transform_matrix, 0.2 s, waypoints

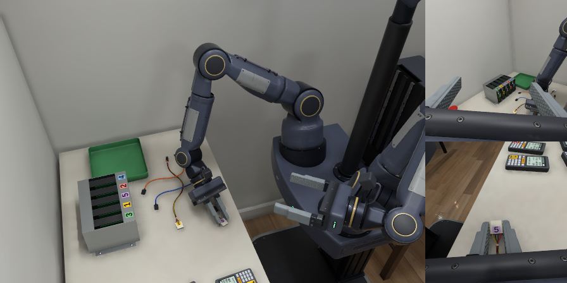R 395 -8 798, -25 78 -57, 95 31 1, 20. L 332 231 1182, 73 -68 -7, -67 -71 -23, 110. Camera 648 693 1845, -22 -69 -69, -95 30 0
right matrix: -0.184 0.950 -0.250 0.395 0.542 0.311 0.781 -0.008 0.820 0.008 -0.572 0.798; gripper: 0.020
left matrix: -0.103 -0.671 0.734 0.332 -0.214 -0.706 -0.675 0.231 0.971 -0.227 -0.071 1.182; gripper: 0.110

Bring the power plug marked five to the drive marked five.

right matrix: -0.185 0.950 -0.251 0.395 0.542 0.311 0.781 -0.008 0.820 0.008 -0.572 0.811; gripper: 0.010
left matrix: -0.104 -0.671 0.734 0.332 -0.214 -0.706 -0.675 0.231 0.971 -0.228 -0.070 1.182
